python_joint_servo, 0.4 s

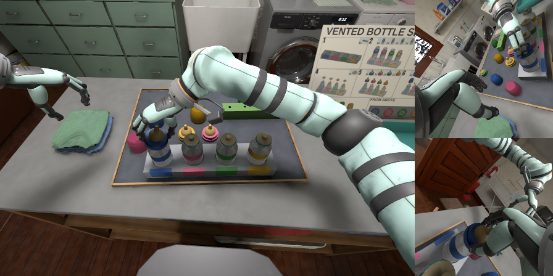R joints 80 22 -54 92 119 -72 -15, 400 147 151, -6 25 -97, -33 91 25, 44, tips 13 11 104, 18 68 105, 3 68 105. L joints 51 115 -37 124 130 -54 8, 420 326 214, 0 0 -100, -82 58 0, 46, tips 12 -10 105, 18 -68 105, 3 -69 105. Torso joints 219. Base. Head 3 45. Camera 153 8 492, 59 4 -81, 6 -100 -1
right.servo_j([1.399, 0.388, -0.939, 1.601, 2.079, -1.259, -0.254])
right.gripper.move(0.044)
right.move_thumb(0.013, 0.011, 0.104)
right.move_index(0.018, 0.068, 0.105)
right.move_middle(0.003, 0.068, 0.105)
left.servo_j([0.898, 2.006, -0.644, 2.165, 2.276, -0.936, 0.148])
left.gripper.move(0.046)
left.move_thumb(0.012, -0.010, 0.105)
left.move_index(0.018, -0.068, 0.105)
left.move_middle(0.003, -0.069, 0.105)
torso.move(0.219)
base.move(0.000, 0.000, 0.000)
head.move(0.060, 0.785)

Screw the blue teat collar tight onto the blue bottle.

right.servo_j([1.474, 0.363, -0.991, 1.575, 2.061, -1.295, -0.186])
right.gripper.move(0.029)
right.move_thumb(0.014, 0.028, 0.102)
right.move_index(0.018, 0.057, 0.104)
right.move_middle(0.003, 0.063, 0.104)
left.servo_j([0.898, 2.007, -0.644, 2.165, 2.277, -0.935, 0.146])
left.move_thumb(0.013, -0.009, 0.105)
left.move_index(0.017, -0.068, 0.105)
left.move_middle(0.003, -0.070, 0.105)
